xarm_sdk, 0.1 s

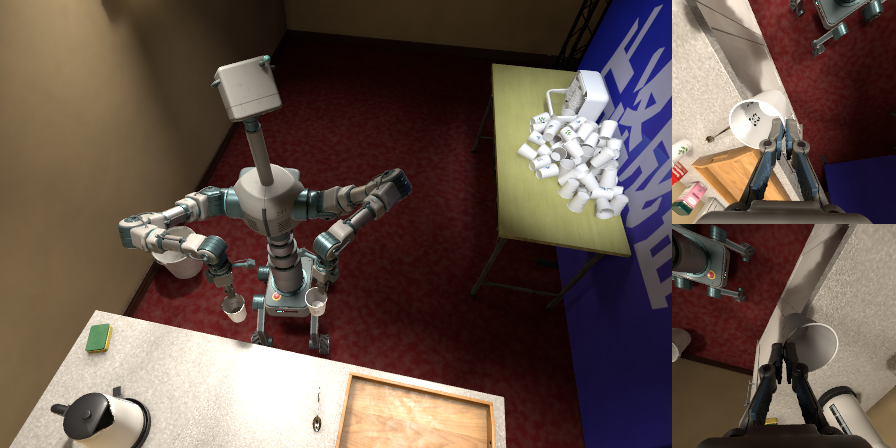R 449 -67 355, 15 6 -99, 93 35 16, 3. L 419 238 357, 12 -9 -99, -81 56 -15, 3. Base. Camera 1040 325 1534, -60 -4 -80, -5 100 -1
right.set_servo_cartesian([449.2, -67.3, 355.0, 171.0, -0.1, 110.5])
right.set_gripper_position(26)
left.set_servo_cartesian([419.1, 238.2, 357.2, -171.1, -0.2, -124.7])
left.set_gripper_position(30)
base.move(0.0, 0.0, 0.0)

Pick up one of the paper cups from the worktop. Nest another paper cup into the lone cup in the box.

right.set_servo_cartesian([449.5, -66.0, 355.0, 170.9, -0.2, 110.5])
right.set_gripper_position(0)
left.set_servo_cartesian([419.4, 239.6, 356.8, -171.1, -0.3, -124.7])
left.set_gripper_position(0)
base.move(-38.3, 37.1, 3.0)
